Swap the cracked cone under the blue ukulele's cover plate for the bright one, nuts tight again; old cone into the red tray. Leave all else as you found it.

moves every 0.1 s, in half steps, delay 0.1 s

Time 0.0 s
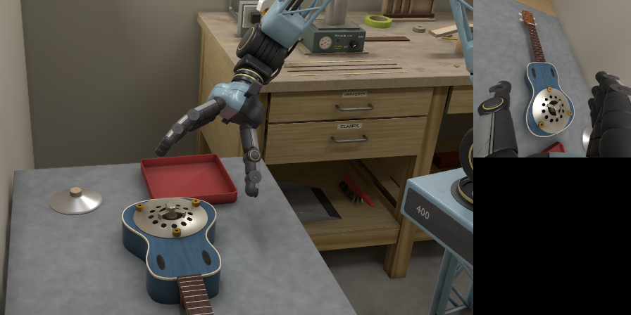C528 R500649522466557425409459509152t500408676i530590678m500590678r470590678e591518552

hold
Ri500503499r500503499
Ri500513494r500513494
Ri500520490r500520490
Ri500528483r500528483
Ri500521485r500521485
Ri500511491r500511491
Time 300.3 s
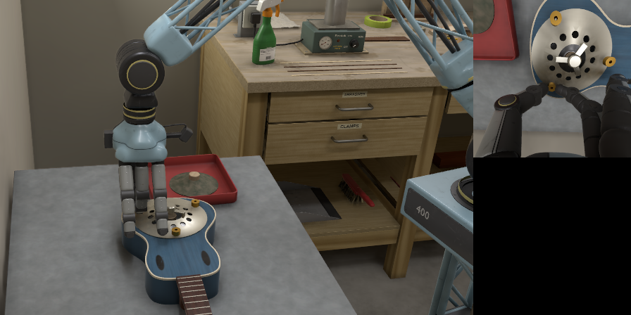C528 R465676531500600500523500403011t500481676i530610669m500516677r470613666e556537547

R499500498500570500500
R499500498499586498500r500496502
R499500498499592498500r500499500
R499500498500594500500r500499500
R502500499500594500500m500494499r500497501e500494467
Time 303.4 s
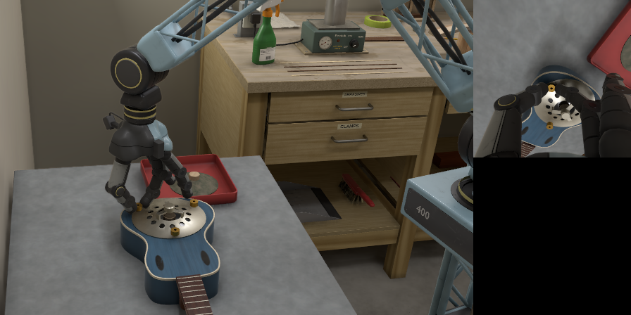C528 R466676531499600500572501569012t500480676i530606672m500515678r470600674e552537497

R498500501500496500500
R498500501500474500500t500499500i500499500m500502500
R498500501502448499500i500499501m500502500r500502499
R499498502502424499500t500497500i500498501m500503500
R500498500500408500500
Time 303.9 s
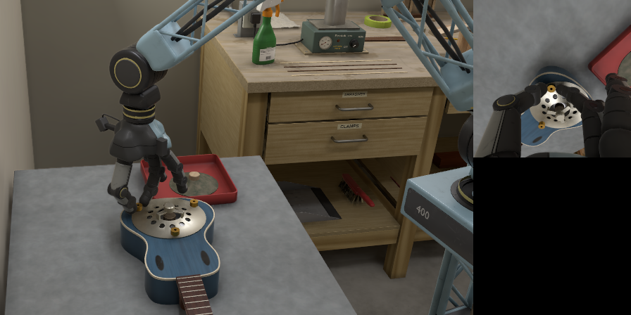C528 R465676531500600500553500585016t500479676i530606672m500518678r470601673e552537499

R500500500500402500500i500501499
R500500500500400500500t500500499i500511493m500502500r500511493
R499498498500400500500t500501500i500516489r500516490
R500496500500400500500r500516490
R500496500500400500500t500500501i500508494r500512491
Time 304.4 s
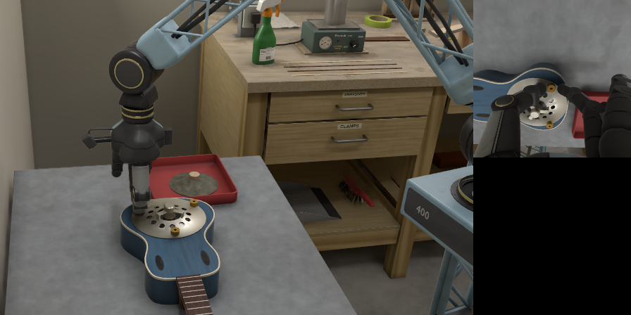C528 R465676531500600500468500595020t500477675i530616665m500521678r470614666e553535509

R499498498500400500500i500506495r500508494
R502498499498400501500i500505495
R502500499498402501500r500503497
R500500500501402502500i500504496
R499500498501400502500i500503497e504500547
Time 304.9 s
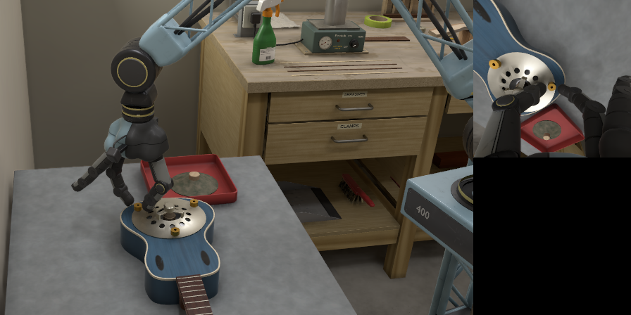C528 R465675531500600500406500534021t500477676i530620661m500521678r470623658e555534520

R500500500500400500500i500503497
R501500502500400500500
R500502500500402500500i500503497
R501502498500402500500i500506495
R500502500500400500500
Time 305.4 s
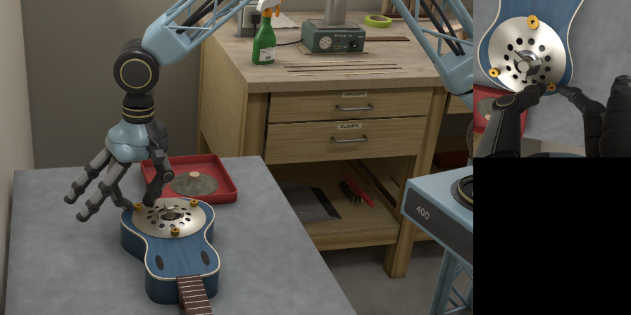C528 R465676531500600500415500447021t500477676i530618663m500521678r470624657e555534531

R500502500500400500500i500505496
R502500499501400502500i500503497
R502498499501402502500
R501498502500404500500
R501500502500422500500
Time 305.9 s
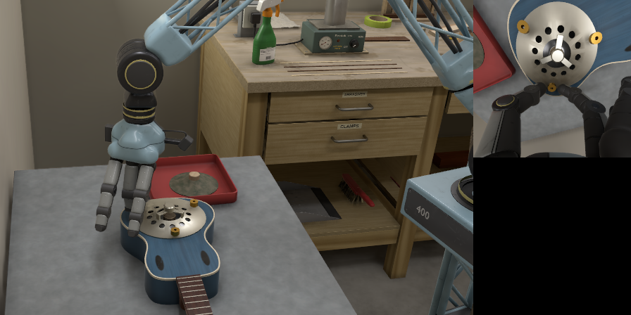C528 R465676531500600501489501401021t500477676i530624657m500521678r470624657e556535541

R500502500500444500500t500503499m500498500
R499500498500470500500t500506499m500495500
hold
R500500500t500502499m500498499
Rt500503499i500495504m500494498r500496504
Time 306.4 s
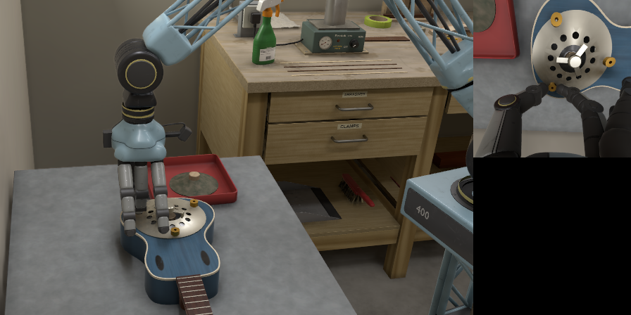C528 R465676531500600500524500403013t500481676i530625657m500518678r470624657e556537547

Rt500504498i500493506m500493497r500493506
Rt500504499i500493506r500493506
Ri500492506m500494498r500492506
R500500500500504500500i500492506r500492506
R500500500500522500500i500492506r500492506
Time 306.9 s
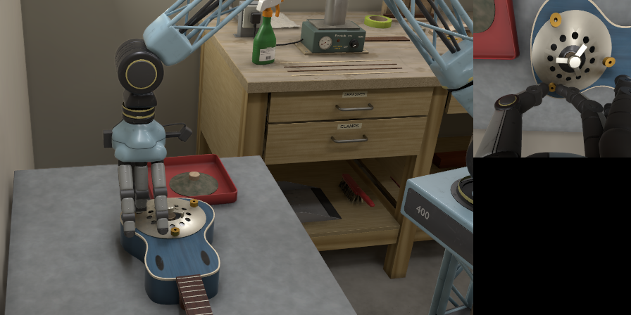C528 R465676531500600500524500403011t500482675i530615665m500516677r470616664e556537547

R500500500500546500500i500492505r500492505
R500500500500570500500i500493505r500493505e498494478
R500502500500586500500i500495503r500494503
R500502500498594499500t500504499i500495502r500495503
R500502500498594499500i500498501r500498501
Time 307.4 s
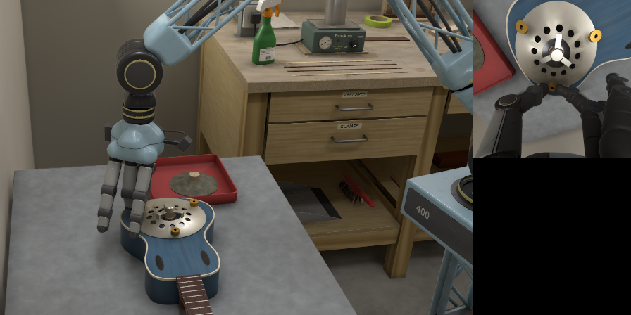C528 R465676531500600500470500405010t500483675i530605672m500516677r470604672e556536542

R500502500500594500500i500497501r500497501
R500502500502594499500i500497501
R500502500500594500500
R498502501499594498500
R500502500499594498500
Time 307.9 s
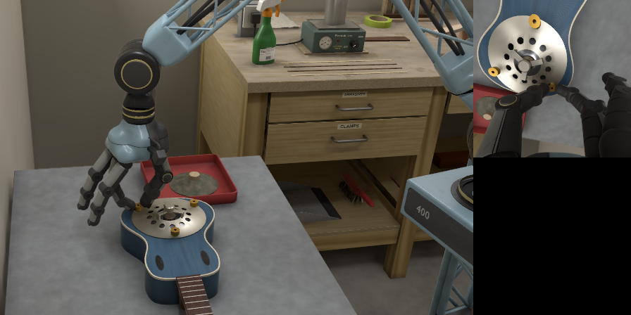C528 R465676531500600500408500460010t500483675i530600673m500516677r470600673e555534531

R500502500500594500500
R500502500500594500500
R500502500500594500500
R498504501500594500500
R501502502500594500500
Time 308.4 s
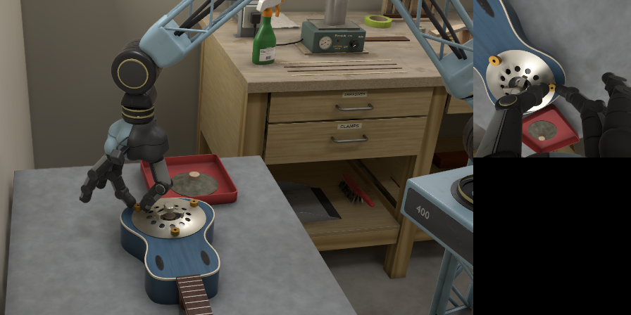C528 R465676531500600500410500543009t500483675i530600673m500516677r470600673e554534521

R501502502500594500500
R500504500500594500500
R500504500499594498500
R499504502499594498500
R499504502500594500500e495508466
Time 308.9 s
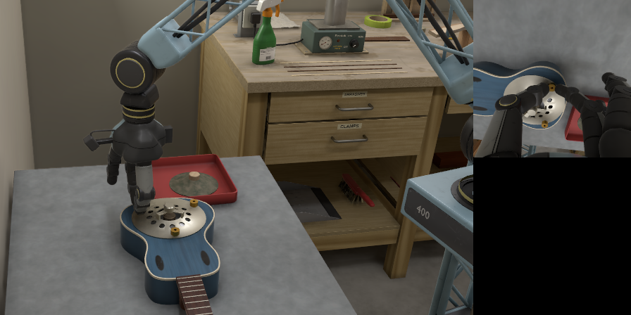C528 R465676531500600500473501596009t500483675i530600673m500515677r470600673e554534510

R501502502500594500500
R501504502500594500500
R501504502499592498500
R500504500501582498500
R500504500502568499500
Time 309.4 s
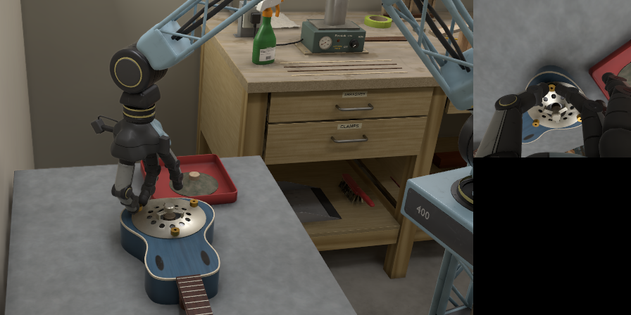C528 R465676531500600499553501585009t500482675i530600673m500515677r470601673e553536501

R501504502500540500500
R501502502500514500500
hold
hold
Rt500503499m500497500
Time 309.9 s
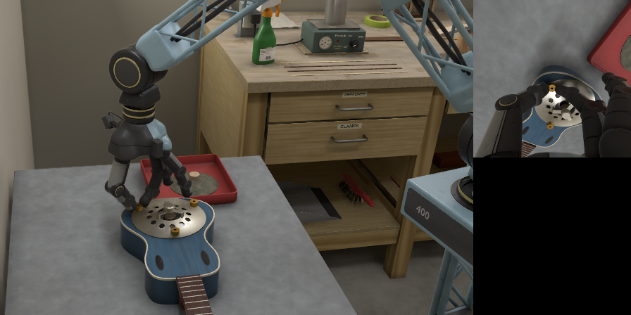C528 R465676531500600500573500569009t500483675i530600673m500515677r470601673e552538496

R501502502t500501500m500499500
Rt500499500m500500499
R501502502500494500500m500500499
R501500502500474500500t500499500m500501500
R500500500500450500500t500499500m500502500
R500500500500424500500t500497500m500503500
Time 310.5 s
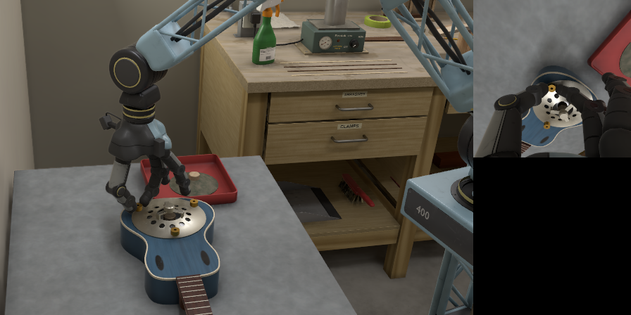C528 R465676531500600500564500577012t500481676i530600673m500517677r470601673e552537497

R500500500500408500500
R500500500500400500500
R500498500501400502500
R500498500501400502500t500499500i500510494r500510494
R500496500500400500500t500499500i500517490m500501501r500515491
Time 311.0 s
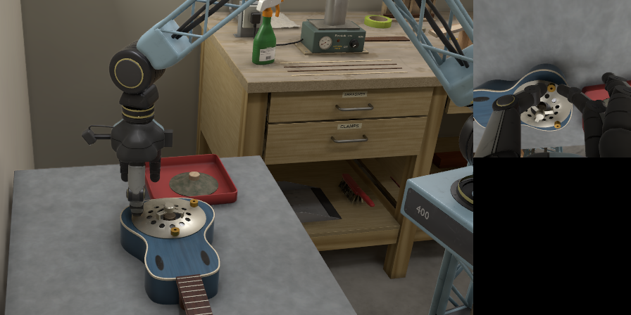C528 R465676531500600500485500599018t500478676i530600673m500519677r470601673e553535507

R500498500500400500500t500499500i500518489r500515490
R500498500500400500500i500514490m500501501r500512491
R502498499500400500500i500509493r500510493e504496548
R500498500500402500500
R500500500501402502500i500503497r500504497
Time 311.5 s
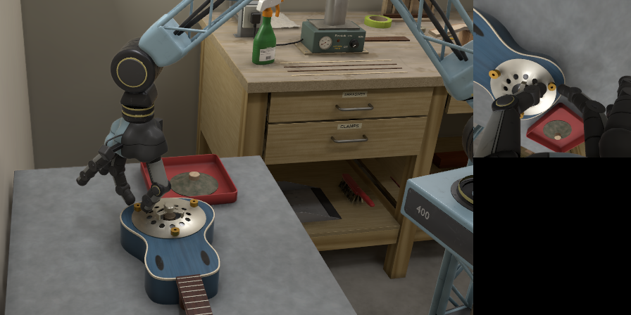C528 R465675531500600500413500549020t500477676i530623659m500521678r470622659e555534518

R500500500501400502500i500501499
R499500498500400500500r500501499
R500500500500400500500
R500502500500400500500
R502502499500402500500
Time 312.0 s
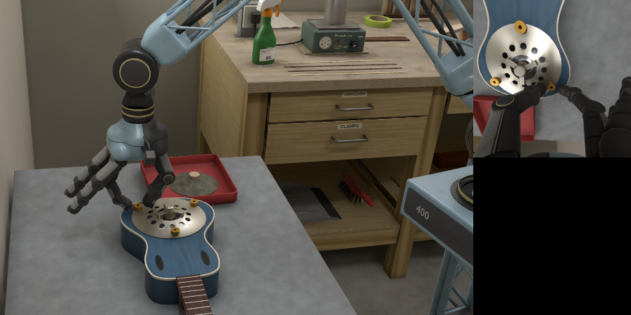C528 R465675531500600500407500462020t500477676i530625657m500521678r470624657e555534528

R500502500500402500500
R500502500500400500500
R502500499500400500500
R502500499500402500500
R500500500500404500500
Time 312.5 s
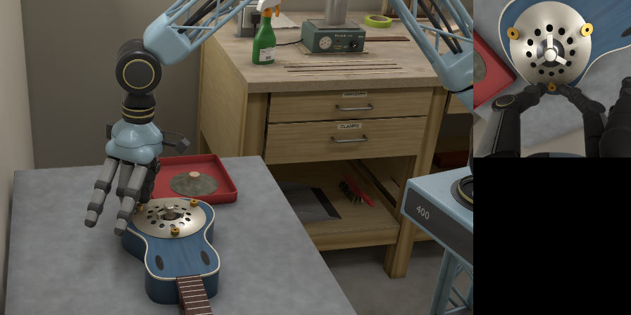C528 R465676531500600500472500404020t500477676i530624657m500521678r470624657e556535539

R500500500500422500500
R500500500498444501500t500502500m500498500
R500500500498470501500t500505500m500495500
R501500502m500495500
Rt500501500m500498499
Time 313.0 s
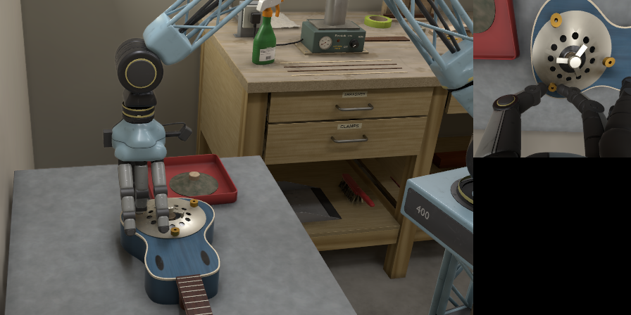C528 R465676531500600500525500403015t500480676i530624657m500518678r470624657e556537547

Rt500502499i500496504m500494498r500496504
Rt500503498i500493506m500494497r500493506
Rt500504499i500493506m500493498r500493506
Ri500492506m500493498r500492506
R500500500500504500500t500503499i500492506r500492506
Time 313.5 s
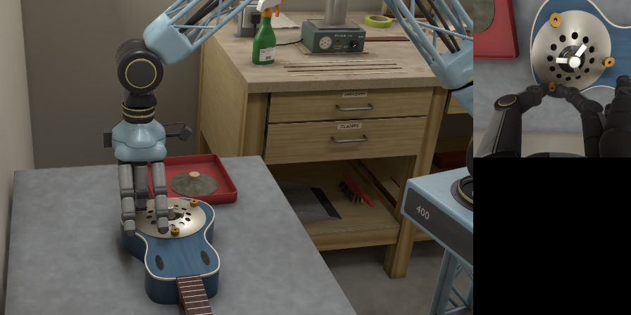C528 R465676531500600500524500403010t500482675i530618663m500516677r470618663e556537547

R500500500500522500500i500492506r500492506
R500500500500546500500t500504499i500492505m500493498r500492505e500496484
R500502500500570500500t500503499r500495503
R500502500500586500500r500497502
R500502500500592500500t500503499i500495502r500496502
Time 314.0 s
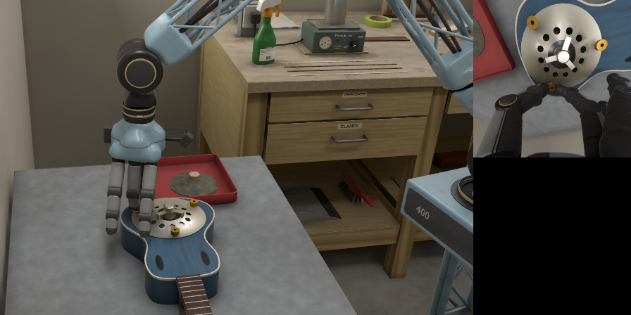C528 R465676531500600500486500401008t500483675i530606670m500515677r470607670e556536544

R500502500499594498500i500495503
R499502502499594498500i500495503
R499502502499594498500r500497501
R500502500500594500500
R500502500500596500500
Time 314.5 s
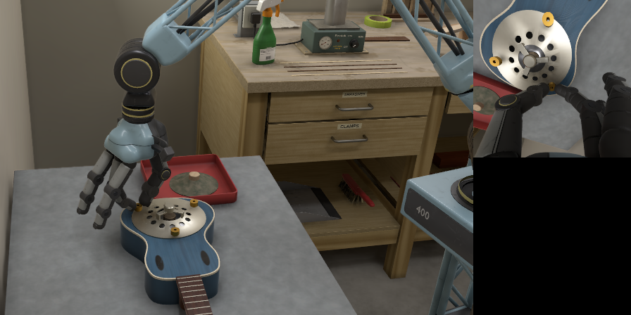C528 R465676531500600500417500445008t500483675i530601674m500514677r470602673e556534533

R500502500499594498500
R500502500499594498500e493500467
R501504502499594498500
R501504502500594500500
R500504500500594500500
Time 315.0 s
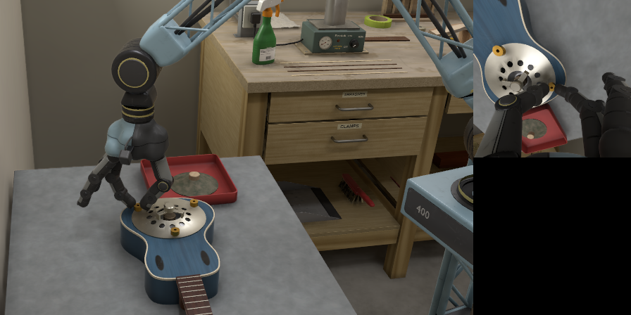C528 R465676531500600499404500527008t500483675i530600674m500514677r470601673e555534523

R500502500500594500500
R500504500499594498500
R500504500499594498500
R500504500499594498500
R502504501500594500500
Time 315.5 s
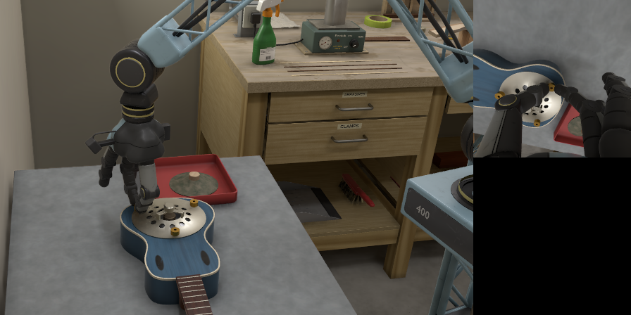C528 R465676531500600499456501590008t500483675i530600674m500514677r470601673e554534513

R500504500502594499500
R500504500501594498500
R500504500499594498500
R500504500500592500500
R500504500500582500500e496510468
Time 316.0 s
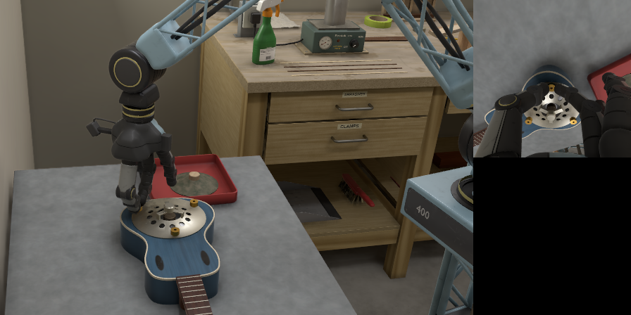C528 R465675531500600499539500592008t500482675i530600674m500514677r470601673e553536502

R500504500500568500500
R500504500500540500500
hold
R498504501499502498500
hold
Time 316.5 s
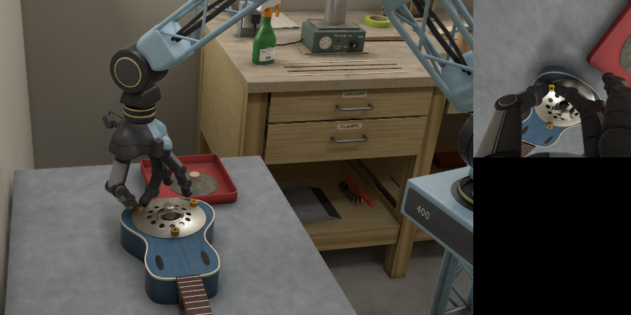C528 R465675531500600500572500569008t500483675i530600674m500514677r470601673e552538496

hold
Rt500503499m500496498r500499500
R500502500t500501500m500499500r500499500
Rt500499500m500501500r500501500
R500502500500494500500r500501500
R500502500501474502500t500499500m500501500
R500502500501448502500t500498500m500501500
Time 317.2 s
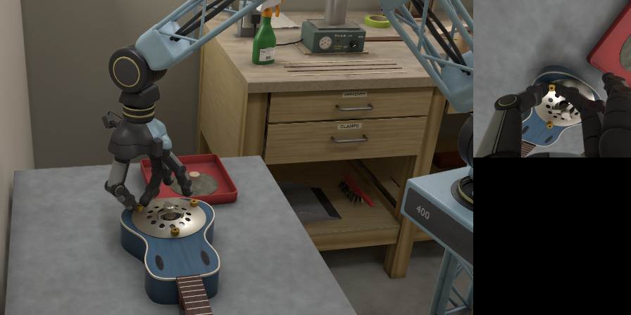C528 R465675531500600500572500570010t500482675i530600674m500515677r470601673e552538497

R500500500500424500500t500496500m500503500
R498500501502408499500t500496500m500503500
R500500500500400500500
R502500499500400500500t500499500i500508495m500502500r500508496
R500498500501400502500i500516490m500502500r500515491
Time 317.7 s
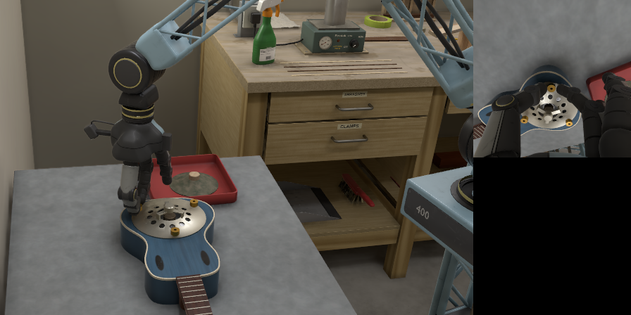C528 R465676531500600500512500599017t500478675i530600674m500519678r470601673e553536505

R499498498501400502500i500516490r500516489
R500496500500400500500t500499500i500515489r500514490
R501496502500400500500i500510492r500510492
R500498500500400500500r500506495
R502498499500402500500i500504497r500502498
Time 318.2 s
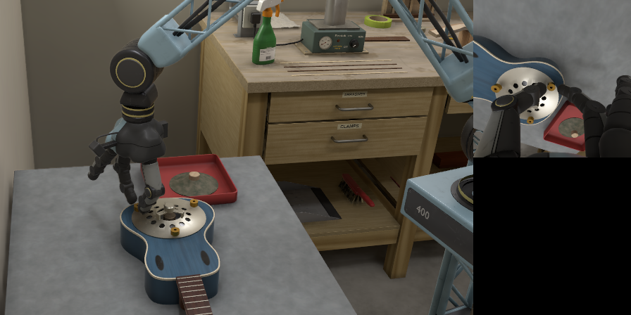C528 R465675531500600500429500571020t500477675i530621660m500521678r470622659e554534515

R500500500500402500500r500504496
R500500500500400500500e504500548
R500500500500400500500i500501499
R500500500500402500500
R499502498498402501500
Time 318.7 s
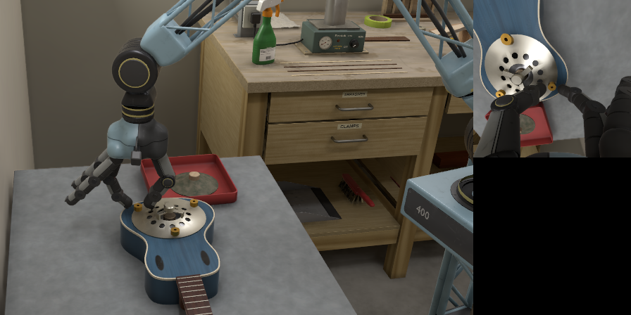C528 R465675531500600501401500488020t500477675i530623658m500521678r470622660e555534526

R499502498498400501500
R501502502501400502500
R502500499501400502500
R502500499500400500500
R500500500500402500500
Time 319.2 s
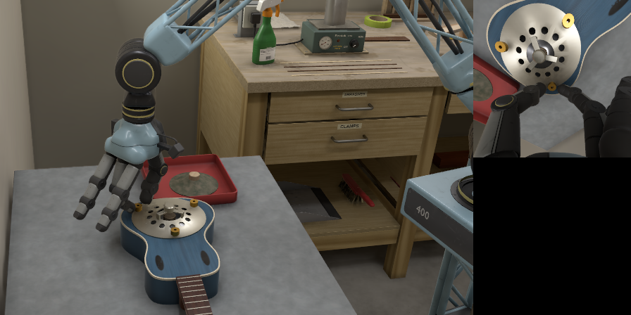C528 R465676531500600500448500415020t500477675i530623658m500521678r470622660e556535537

R500500500500406500500
R502500499500422500500
R500500500500444500500m500499500r500503497
R500502500500470500500t500504500m500496500
hold
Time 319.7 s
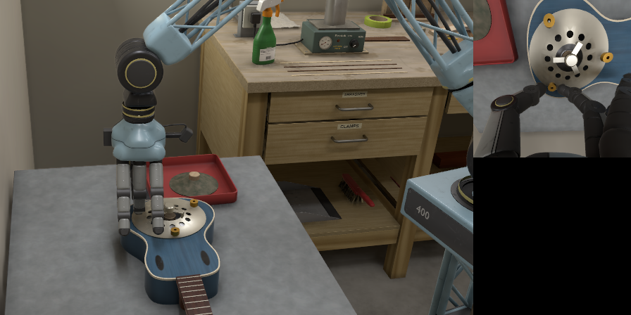C528 R465676531500600500520500402020t500477675i530623658m500521678r470622660e556537546

Rm500496500
Rt500504500m500497500
Rt500501500i500501499m500498499r500503497
Rt500502499i500497502m500494498r500499500
Ri500494505r500496503
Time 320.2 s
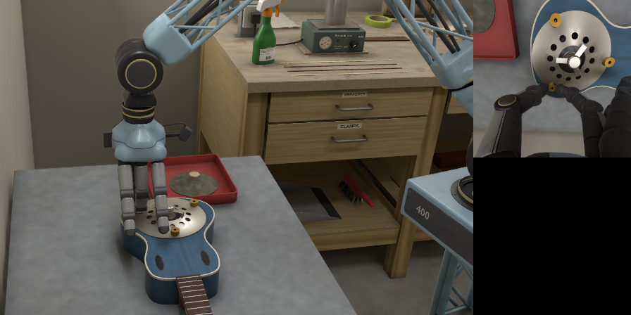C528 R465676531500600500524500403012t500481675i530623659m500517678r470620661e556537547

Rt500503499i500493506m500493498r500495504
Ri500495503r500497502
R500500500500504500500i500497502r500499501
R500500500500522500500i500497502
R500500500500546500500t500503499i500494504m500494498r500501499
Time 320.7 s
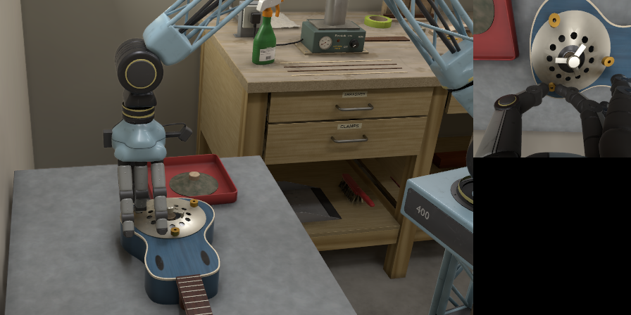C528 R465676531500600500521500402010t500482675i530612667m500515677r470610669e556537546

R500502500500570500500
R498502501500586500500
R499502502500592500500i500497502
R501502502500594500500e498494468
R501502502500594500500i500498501
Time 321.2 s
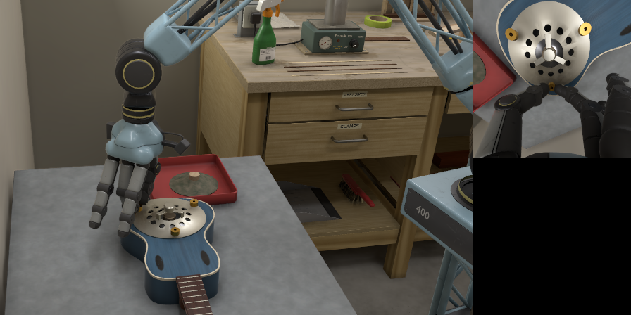C528 R465676531500600500454500411008t500483675i530606671m500514677r470607671e556535538

R501502502499594498500i500499500
R501502502499594498500
R500502500500594500500i500498501
R501502502500594500500i500497502
R501502502500594500500i500496502
